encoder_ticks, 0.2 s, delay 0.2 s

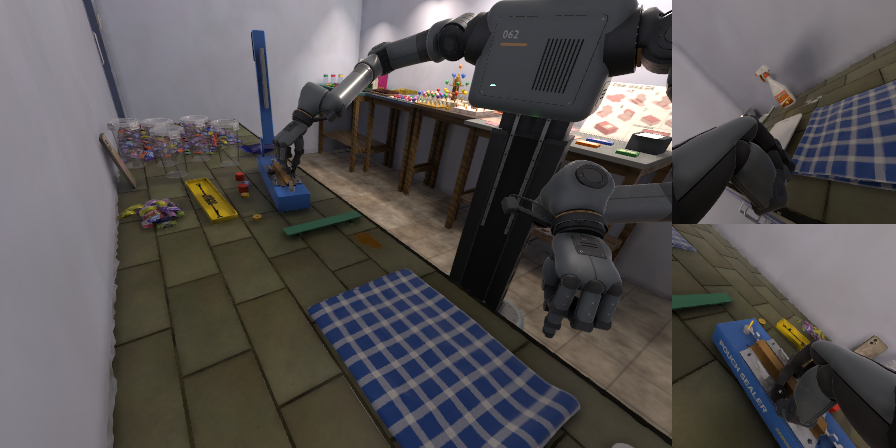R joints -22 77 -4 111 50 -36 31, 476 -483 70, 1 1 -100, 100 -5 1, 5, tips 11 31 122, 25 62 124, 6 45 64, -13 42 57. L joints 15 43 -43 104 -15 -71 84, 599 254 72, 31 15 -94, -85 -40 -34, 0, tips 24 -44 81, 24 -47 124, 6 -44 75, -13 -41 67. Torso joints 660. Base. Camera 1031 228 395, -64 -59 -50, -69 72 4
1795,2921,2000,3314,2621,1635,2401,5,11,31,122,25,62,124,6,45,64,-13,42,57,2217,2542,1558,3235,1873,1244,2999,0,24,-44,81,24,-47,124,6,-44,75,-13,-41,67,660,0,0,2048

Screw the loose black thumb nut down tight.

1797,2916,1997,3310,2614,1633,2406,10,11,27,122,25,66,123,6,44,65,-13,42,57,2218,2541,1557,3235,1873,1243,2998,0,24,-44,81,23,-47,124,6,-44,75,-13,-41,67,660,0,0,2048
